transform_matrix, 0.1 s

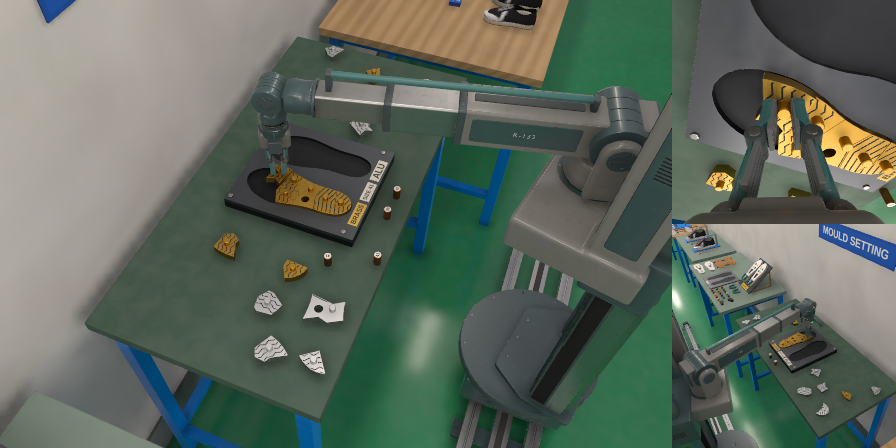R 698 309 916, 0 0 -100, -76 -65 0, 13. Base. Camera -13 1063 2009, 36 -50 -79, -82 -58 -1
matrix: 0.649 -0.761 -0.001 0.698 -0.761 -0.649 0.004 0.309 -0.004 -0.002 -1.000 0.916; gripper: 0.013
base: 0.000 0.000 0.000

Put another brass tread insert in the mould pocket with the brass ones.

matrix: 0.652 -0.758 -0.002 0.698 -0.758 -0.652 0.004 0.309 -0.004 -0.001 -1.000 0.907; gripper: 0.000
